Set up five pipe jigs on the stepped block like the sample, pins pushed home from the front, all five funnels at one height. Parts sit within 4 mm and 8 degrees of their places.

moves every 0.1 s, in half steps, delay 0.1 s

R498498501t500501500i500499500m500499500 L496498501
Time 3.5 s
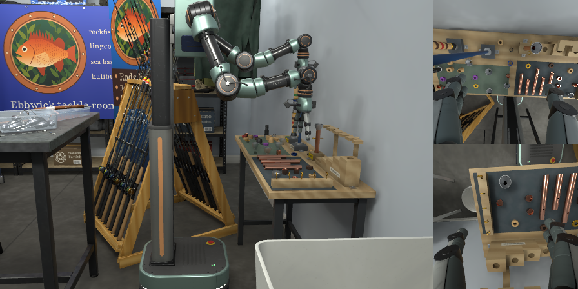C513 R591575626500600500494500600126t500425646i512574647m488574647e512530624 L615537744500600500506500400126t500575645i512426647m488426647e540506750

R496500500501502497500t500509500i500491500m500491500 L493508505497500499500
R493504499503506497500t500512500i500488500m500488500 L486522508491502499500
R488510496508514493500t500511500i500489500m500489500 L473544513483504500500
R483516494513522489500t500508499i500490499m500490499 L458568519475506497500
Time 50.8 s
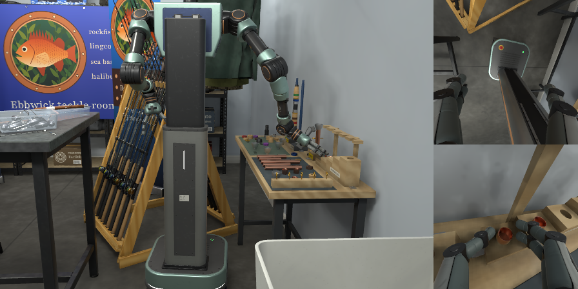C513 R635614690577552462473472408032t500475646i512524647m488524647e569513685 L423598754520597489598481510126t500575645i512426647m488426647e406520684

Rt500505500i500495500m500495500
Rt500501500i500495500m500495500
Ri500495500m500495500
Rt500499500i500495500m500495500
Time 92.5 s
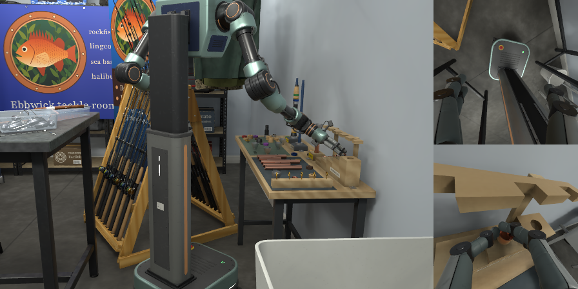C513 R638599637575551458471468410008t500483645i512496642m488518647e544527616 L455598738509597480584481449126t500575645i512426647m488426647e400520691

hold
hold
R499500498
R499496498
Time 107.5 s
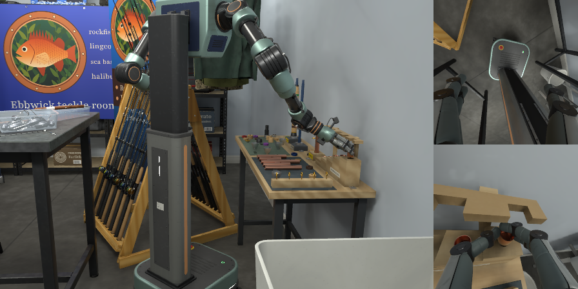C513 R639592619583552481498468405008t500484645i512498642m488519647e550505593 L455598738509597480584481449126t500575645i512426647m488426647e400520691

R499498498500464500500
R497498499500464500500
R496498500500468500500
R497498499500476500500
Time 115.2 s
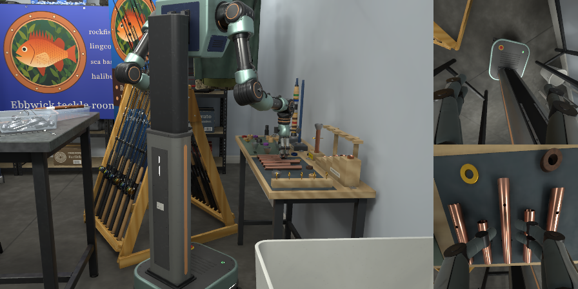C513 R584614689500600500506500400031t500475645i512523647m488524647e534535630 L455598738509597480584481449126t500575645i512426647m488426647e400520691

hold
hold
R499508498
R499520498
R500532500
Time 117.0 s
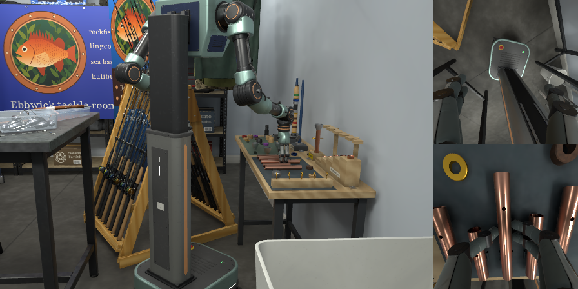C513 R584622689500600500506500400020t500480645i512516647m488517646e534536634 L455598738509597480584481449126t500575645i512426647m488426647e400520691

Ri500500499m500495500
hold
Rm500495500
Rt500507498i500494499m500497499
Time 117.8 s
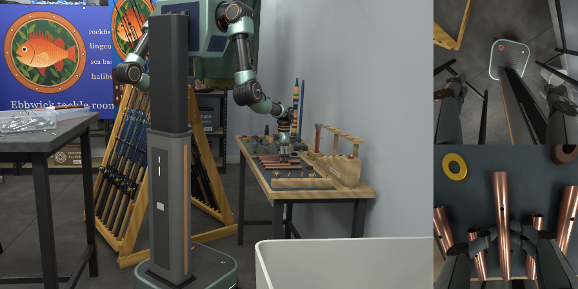C513 R584622689500600500506500400016t500480645i512513646m488513646e534536633 L455598738509597480584481449126t500575645i512426647m488426647e400520691

R503470501503500497500
R510458503506498493500
R520460507513496489500
R529464512521492483500
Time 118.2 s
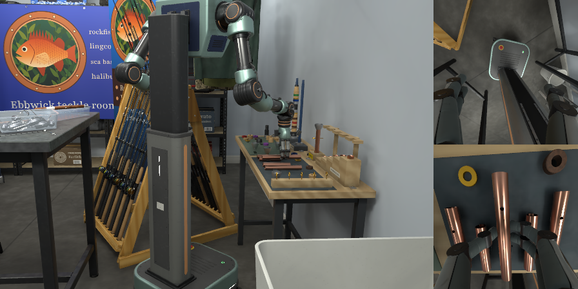C513 R586616689504600503507503400016t500480645i512513646m488513646e534535630 L455598738509597480584481449126t500575645i512426647m488426647e400520691

R533466517526490479500
R533470519527490476500
R533474517527490476500
R533474517527488476500
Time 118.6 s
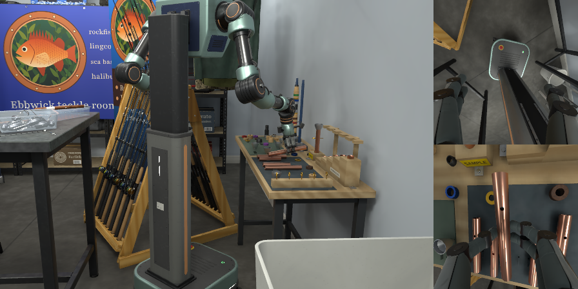C513 R595608694521594526518522404016t500480645i512513646m488513646e536530619 L455598738509597480584481449126t500575645i512426647m488426647e400520691

R530478516528488478500
R531480513530488477500
R530484510527488476500
R527486509526488474500
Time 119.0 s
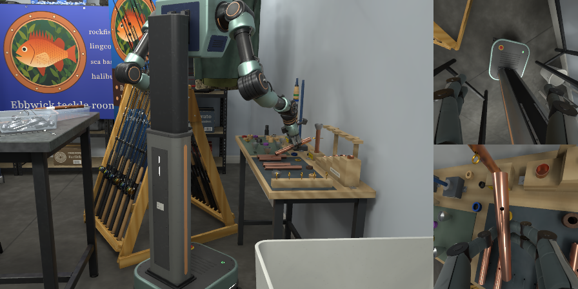C513 R602604697533582547532537413016t500480645i512513646m488513646e537526612 L455598738509597480584481449126t500575645i512426647m488426647e400520691

R524488506526490473500
R522488502526492473500
R519488499524496469500
R518488497522500468500
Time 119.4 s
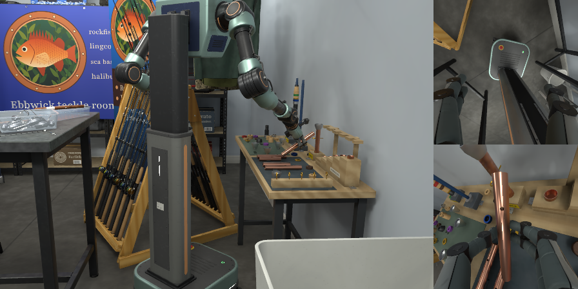C513 R607601698543566562545544422016t500480645i512513646m488513646e537525610 L455598738509597480584481449126t500575645i512426647m488426647e400520691

R515488494517504467500
R514488492515508466500
R510492492509512468500
R506494493504514473500
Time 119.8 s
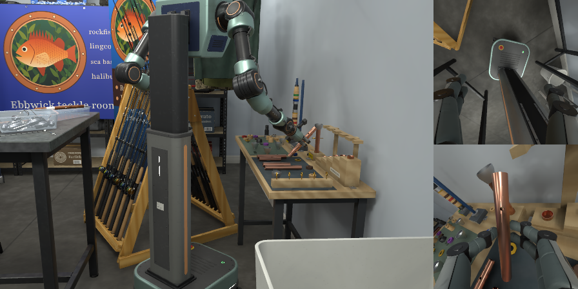C513 R611599697560545567552541425016t500480645i512513646m488513646e532526611 L455598738509597480584481449126t500575645i512426647m488426647e400520691

R507492491502516473500
R509492490500520472500
R509494490497524471500
R509492490493528473500
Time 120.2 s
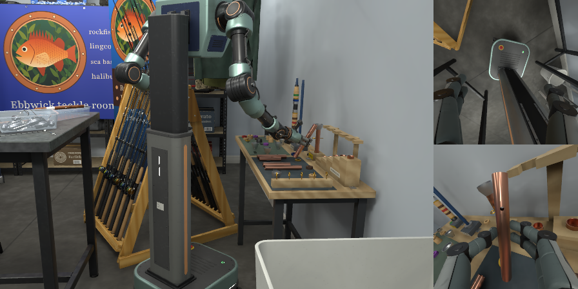C513 R614597694579528555548529417016t500480645i512513646m488513646e524531618 L455598738509597480584481449126t500575645i512426647m488426647e400520691

R510492492492530475500
R512490491490530476500
R514488492489530477500
R516486491487530479500
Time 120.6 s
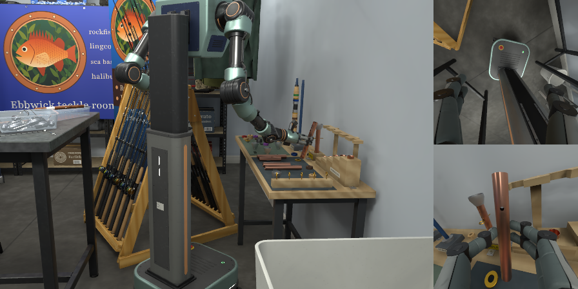C513 R616595692591517537534517408016t500480645i512513646m488513646e521534625 L455598738509597480584481449126t500575645i512426647m488426647e400520691

R516484491488528481500
R517482493488530481500
R519482494489528483500i500487494
R529484497490520487500
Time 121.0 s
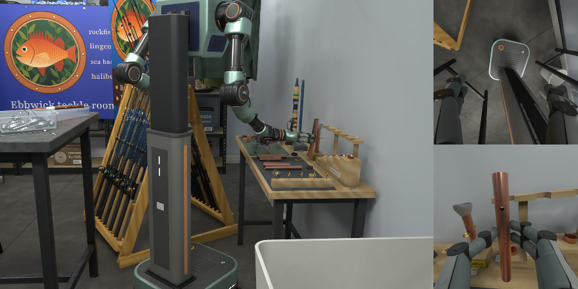C513 R620592689599505514514504401016t500480645i512513646m488513646e521537635 L455598738509597480584481449126t500575645i512426647m488426647e400520691

R532488500494512491500
R530494499499508496500
R522498500
R508498499500500500500
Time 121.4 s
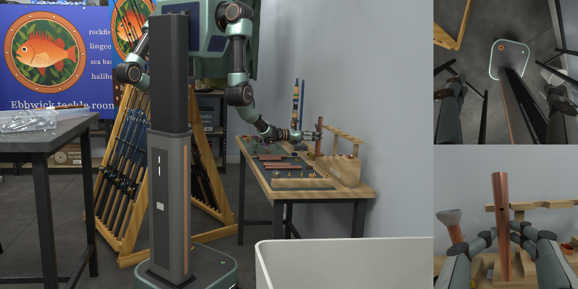C513 R627590689600500505505500400016t500480645i512513646m488513646e525538642 L455598738509597480584481449126t500575645i512426647m488426647e400520691

R500496500
hold
hold
hold
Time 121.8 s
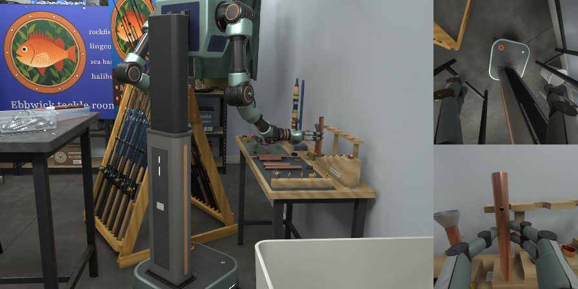C513 R627590689600500506506500400016t500480645i512513646m488513646e526538642 L455598738509597480584481449126t500575645i512426647m488426647e400520691

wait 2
R504500500
R511500500499502498500
R520500501501504497500
R526502500501504497500
R526502500
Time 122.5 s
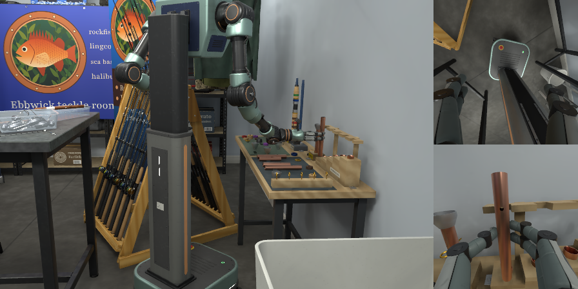C513 R630590689600499504504500400016t500480645i512513646m488513646e529539644 L455598738509597480584481449126t500575645i512426647m488426647e400520691

R519504499500502500500
R511506500502502499500
R502506499
R498504501
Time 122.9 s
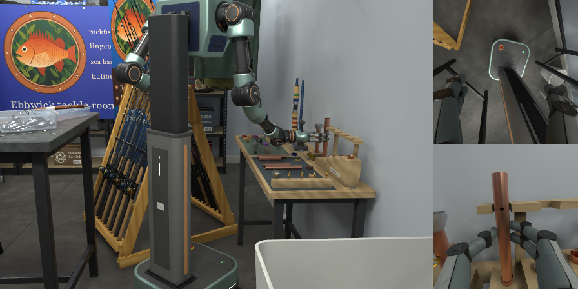C513 R635591689600498503503501400016t500480645i512513646m488513646e533539647 L455598738509597480584481449126t500575645i512426647m488426647e400520691

R498504501
hold
hold
Rt500515495i500487495
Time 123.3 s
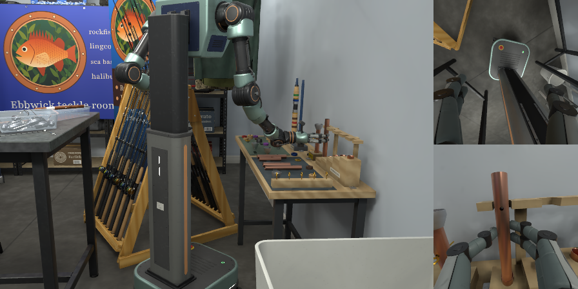C513 R634592689600498503503501400016t500479645i512512646m488513646e534539648 L455598738509597480584481449126t500575645i512426647m488426647e400520691

hold
R499500498t500518493i500484493m500486494
R499504498t500527487i500478489m500480490
R499508498t500528487i500477489m500479490
R498512501
R498518501
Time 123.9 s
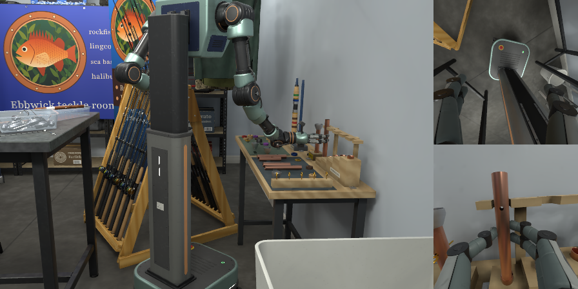C513 R634593689600498503503501400015t500480645i512512646m488512646e534539649 L455598738509597480584481449126t500575645i512426647m488426647e400520691

R497524499
R497524499
R498520501
R497518499
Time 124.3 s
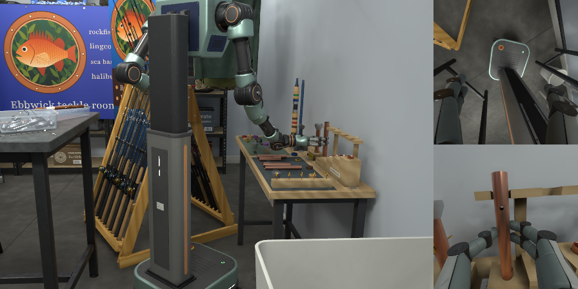C513 R635596689600497503503501400015t500480645i512512646m488512646e537538653 L455598738509597480584481449126t500575645i512426647m488426647e400520691

hold
hold
hold
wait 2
R497506497
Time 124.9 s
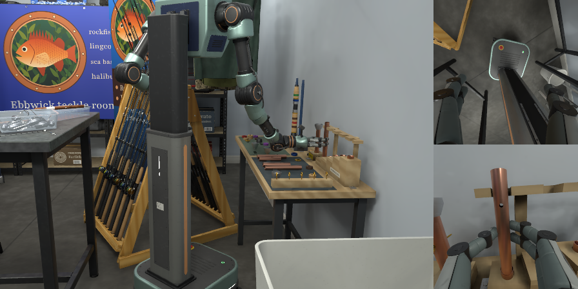C513 R635597689600497503503501400015t500480645i512512646m488512646e538538654 L455598738509597480584481449126t500575645i512426647m488426647e400520691

R497500497
R497496499
R497492499
hold
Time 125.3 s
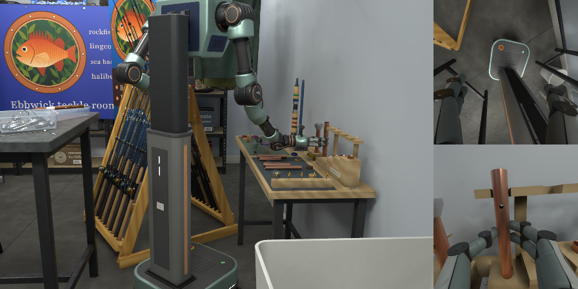C513 R634597689600498503503501400015t500480645i512512646m488512646e536539652 L455598738509597480584481449126t500575645i512426647m488426647e400520691

hold
R500496500
hold
hold
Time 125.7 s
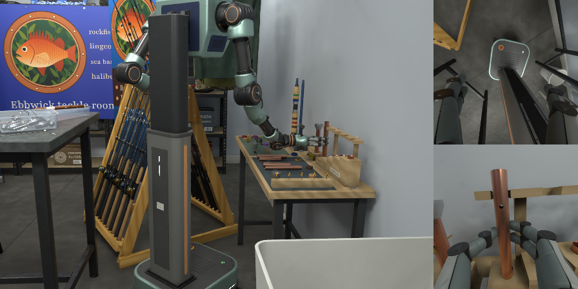C513 R634596689600498503503501400015t500480645i512512646m488512646e536539651 L455598738509597480584481449126t500575645i512426647m488426647e400520691

hold
hold
R498496501
hold
hold
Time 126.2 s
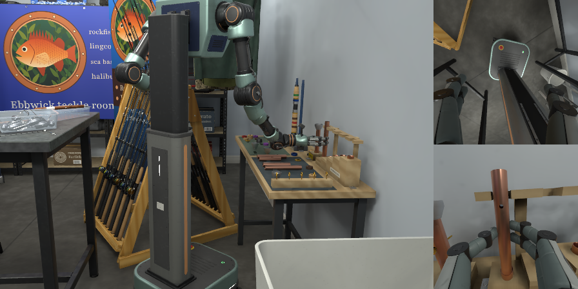C513 R634596689600498503503501400015t500480645i512512646m488512646e536539651 L455598738509597480584481449126t500575645i512426647m488426647e400520691

R499498498i500477488
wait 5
R497500499
R496502500
R496504501
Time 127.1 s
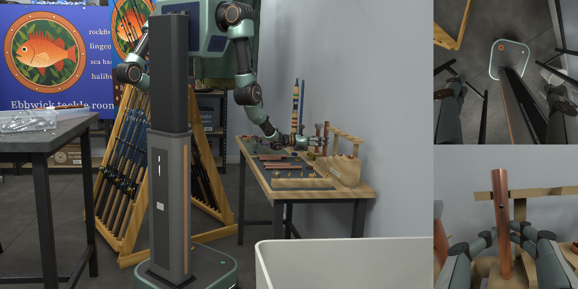C513 R634596689600498503503501400015t500480645i512512645m488512646e536539651 L455598738509597480584481449126t500575645i512426647m488426647e400520691

R498504501
R500504500
hold
R497502499
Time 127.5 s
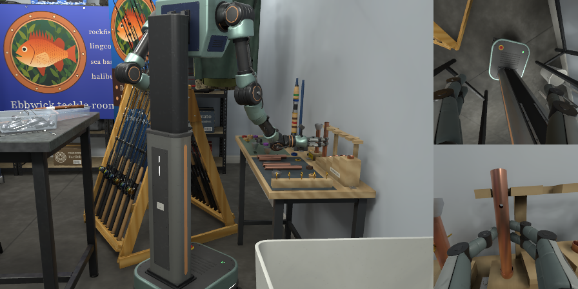C513 R634597689600498503503501400015t500480645i512512645m488512646e537539652 L455598738509597480584481449126t500575645i512426647m488426647e400520691

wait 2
Rt500521491i500482492m500484494
Rt500507498i500494498m500495499
Rt500499500i500501500m500501500
Rt500498500i500502500m500502500
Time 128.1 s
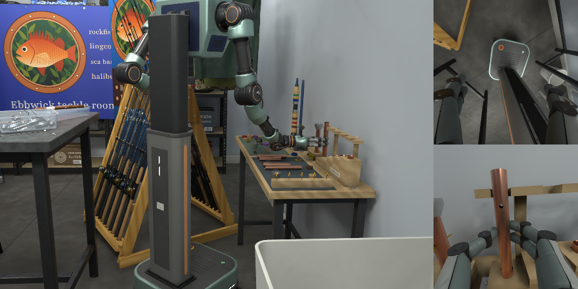C513 R634597689600498503503501400016t500480645i512512646m488513646e537539652 L455598738509597480584481449126t500575645i512426647m488426647e400520691

Rt500497500i500503500m500503500
Rt500496500i500504500m500504500
R500498500t500495500i500508500m500508500
Rt500498500
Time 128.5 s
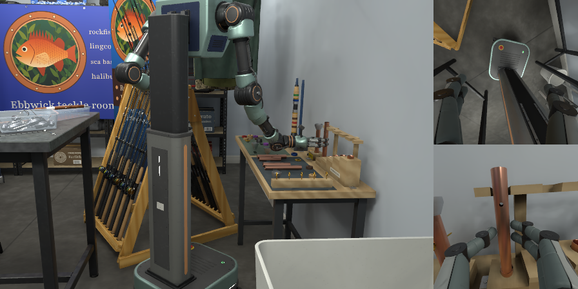C513 R634597689600498503503501400026t500474645i512517646m488518646e536539652 L455598738509597480584481449126t500575645i512426647m488426647e400520691

Rt500501500
Ri500503500m500503500
hold
hold
R497496499
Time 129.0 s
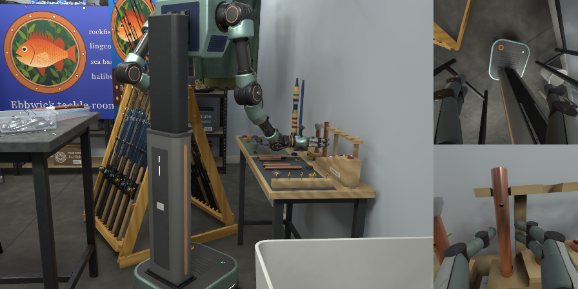C513 R634597689600498503503501400031t500475645i512523646m488523646e536539652 L455598738509597480584481449126t500575645i512426647m488426647e400520691

R491496499
R482496498
R464492497
R449490497501498502500
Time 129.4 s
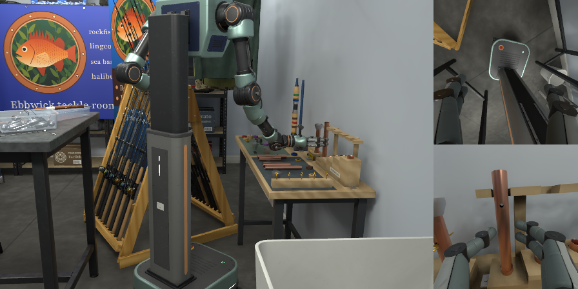C513 R631596689600498503503501400031t500475645i512523646m488523646e532539650 L455598738509597480584481449126t500575645i512426647m488426647e400520691

R447496491502494506500
R452504489504488511500
R466518485507480517500
R479528485508474520500
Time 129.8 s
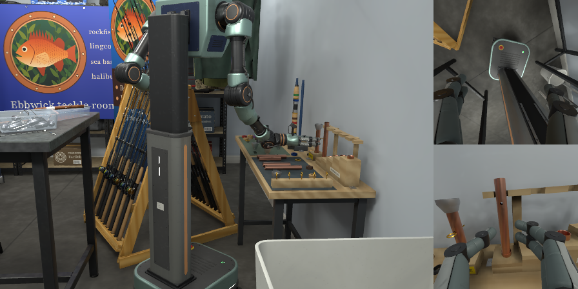C513 R622596687600503507507503400031t500475645i512523646m488523646e524539643 L455598738509597480584481449126t500575645i512426647m488426647e400520691

R483530485510472524500
R481528486510472526500
R477524485508472525500
R475524486508472525500
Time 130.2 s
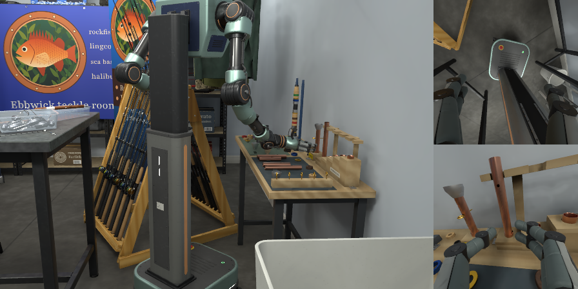C513 R617603685594519528526513404031t500475645i512523646m488523646e522536630 L455598738509597480584481449126t500575645i512426647m488426647e400520691

R478522487507474527500
R480518488505476528500
R480516488503478529500
R482516488502478532500
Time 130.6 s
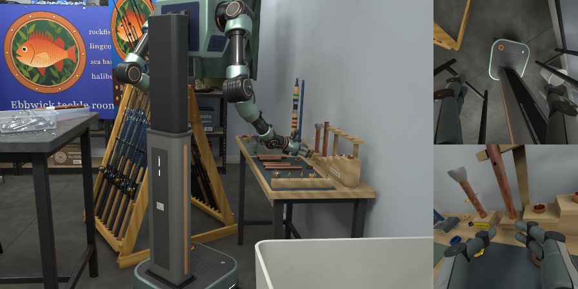C513 R612608682581535547540525412031t500475645i512523646m488523646e523531618 L455598738509597480584481449126t500575645i512426647m488426647e400520691

R483514490500480532500
R482510492496482534500
R482508492493488535500
R482504492490492534500
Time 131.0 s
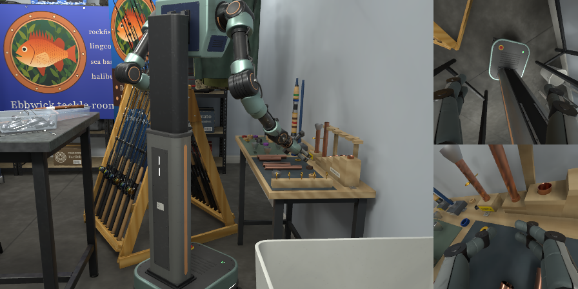C513 R607612680562553557546535418031t500475645i512523646m488523646e529525609 L455598738509597480584481449126t500575645i512426647m488426647e400520691

R480500493487494533500
R482496492484498530500
R481494490481500529500
R477494490479504528500
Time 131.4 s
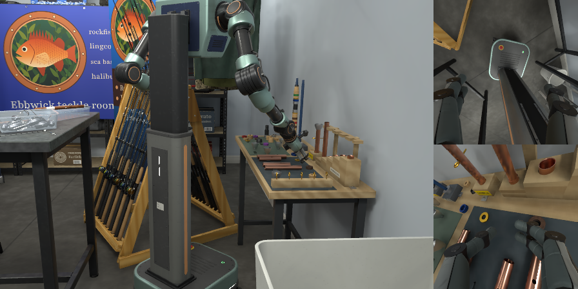C513 R602613678542574552539537416031t500475645i512523646m488523646e536519602 L455598738509597480584481449126t500575645i512426647m488426647e400520691

R473492487477506529500
R472490483472508528500
R468492480472510526500
R468494478473512524500
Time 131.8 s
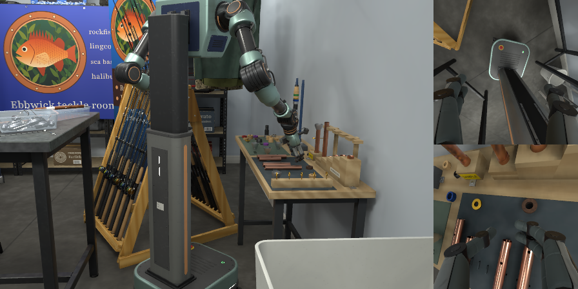C513 R597612675529588538529530409031t500475645i512523646m488523646e539517601 L455598738509597480584481449126t500575645i512426647m488426647e400520691

R467498477473512524500
R464502475473514524500
R462504474473514524500
R464506474477512522500
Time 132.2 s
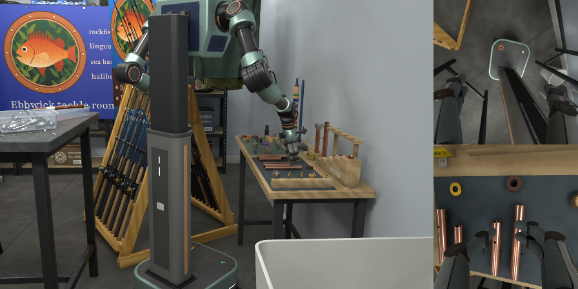C513 R589612669514598516515514402031t500475645i512523646m488523646e539519602 L455598738509597480584481449126t500575645i512426647m488426647e400520691

R470504480481510518500
R478502487486506514500
R487500494492504507500
R495500498
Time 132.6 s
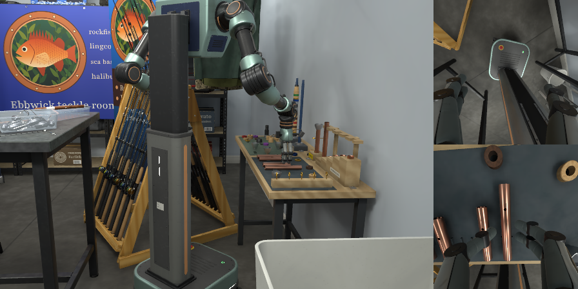C513 R582613664501600501506501400031t500475645i512523646m488523646e539521605 L455598738509597480584481449126t500575645i512426647m488426647e400520691

hold
hold
hold
R500510500
R500522500498498501500
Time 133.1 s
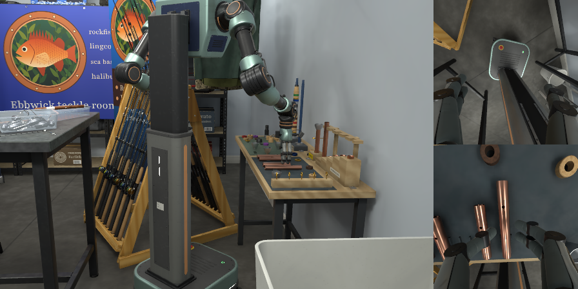C513 R582614663500600500506500400031t500475645i512523646m488523646e539522606 L455598738509597480584481449126t500575645i512426647m488426647e400520691

R499530503
R499536503
R498528501
R500516500
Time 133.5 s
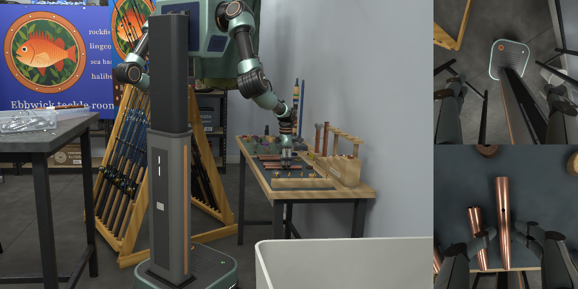C513 R581621663500600499506499400031t500475645i512523646m488523646e536525610 L455598738509597480584481449126t500575645i512426647m488426647e400520691

hold
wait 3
Rt500504500i500497500m500496500
Ri500496500
Rt500504500m500495500
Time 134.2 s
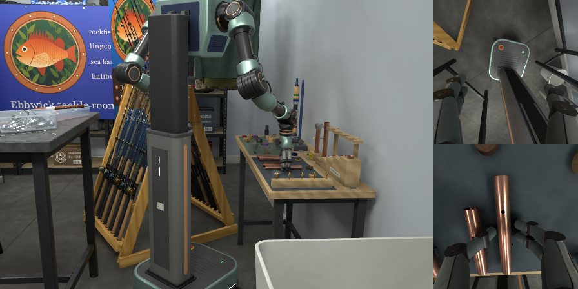C513 R582622663500600499506499400030t500476645i512523646m488523646e536526611 L455598738509597480584481449126t500575645i512426647m488426647e400520691

Rt500504500i500496500m500495500
Rt500504500i500496500m500495500
Rt500499500m500495500
Ri500496500m500495500
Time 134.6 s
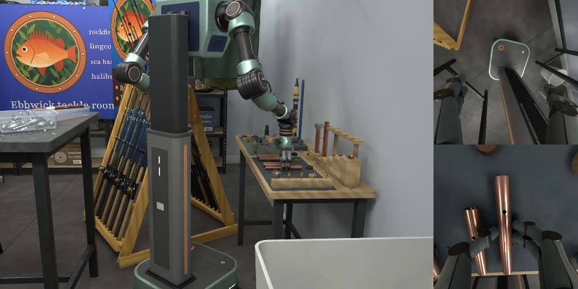C513 R582622664500600500506500400020t500480645i512518646m488517647e536526611 L455598738509597480584481449126t500575645i512426647m488426647e400520691

Rm500501500
Ri500496501
Ri500496501m500502500
Rt500503499i500499499m500497499
